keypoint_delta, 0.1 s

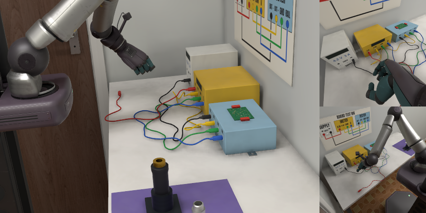R -92 481 1577, 21 76 61, 76 27 -59, 12, tips 18 28 107, 17 66 108, 6 44 74, -10 40 66, -21 39 60. Base. Camera 608, -3 38 93, 100 7 0

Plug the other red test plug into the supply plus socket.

R478508509454500503468504510t500500500i500500500m500500501r500500500l501500499 B500500500
